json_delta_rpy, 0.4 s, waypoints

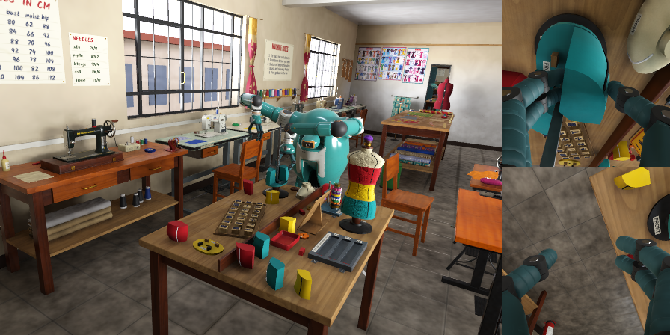R 292 -331 1074, 1 -1 -100, 37 93 0, 62, tips 0 -40 145, 12 39 146, -12 39 146. L 389 -60 940, 22 4 -97, -13 99 1, 43, tips 0 30 145, 12 -28 147, -12 -32 147. Base. Camera 2203 740 1492, -84 -47 -27, -51 86 5

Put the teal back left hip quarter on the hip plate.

{"right": {"thumb": {"thumb_x": 0.0, "thumb_y": 0.1, "thumb_z": 0.0}, "index": {"index_x": 0.0, "index_y": 0.3, "index_z": 0.0}, "middle": {"middle_x": 0.0, "middle_y": 0.4, "middle_z": 0.0}}, "left": {"position": {"x": -0.8, "y": -0.2, "z": -9.5}, "grip": 0.22, "thumb": {"thumb_x": 0.0, "thumb_y": -17.6, "thumb_z": -5.0}, "index": {"index_x": 0.0, "index_y": 12.8, "index_z": -3.0}, "middle": {"middle_x": 0.0, "middle_y": 14.7, "middle_z": -3.0}}, "base": {"forward": 0.0, "left": 0.1, "turn_left": 0.0}}
